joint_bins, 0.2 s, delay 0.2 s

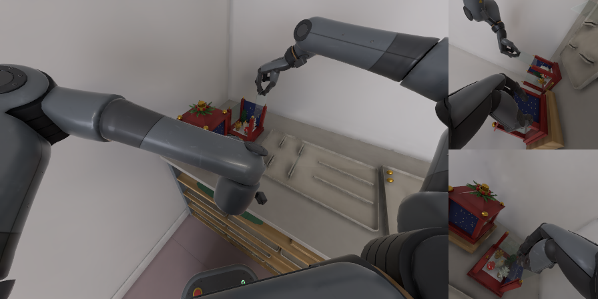R joints 95 79 -84 86 123 -53 -24, 672 -273 243, 7 7 -99, 70 71 10, 0, tips 16 40 123, 24 54 125, 6 54 124, -14 42 56. L joints 103 30 -86 123 -149 97 -98, 457 -85 146, 61 21 -76, -74 48 -46, 17, tips 17 -23 124, 25 -69 125, 6 -44 75, -13 -40 67. Torso joints 541. Base. Camera 129 -15 516, 68 -13 -72, -18 -98 0

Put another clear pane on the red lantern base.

119 127 127 132 125 138 126 0 128 128 128 128 128 128 128 128 128 128 128 128 128 128 128 128 128 128 128 44 128 128 128 128 128 128 128 128 128 128 128 128 128 128 128 128
